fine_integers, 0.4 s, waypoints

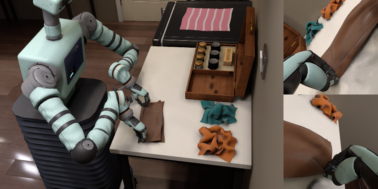R 401 -144 13, 0 0 -100, 90 -43 0, 0, tips 12 37 102, 17 44 104, 4 44 104. L 357 68 13, -1 0 -100, -100 0 1, 0, tips 14 -38 101, 15 -47 104, 3 -45 103. Base. Camera 753 -1133 1087, -24 74 -62, 97 23 -10
40052,-14386,1349,-26585,-16702,11,0,1182,3688,10242,1714,4395,10445,424,4359,10367,35734,6846,1339,22172,-22235,-117,0,1389,-3813,10136,1471,-4730,10386,310,-4491,10301,0,0,0

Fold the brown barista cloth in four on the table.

40997,-14217,4508,-26287,-17131,14,0,1603,6067,8937,1630,2715,9611,396,3673,9975,36607,6981,4533,22299,-22157,-14,0,1629,-5833,9015,1665,-3113,9664,373,-3944,10021,-1,-15,0
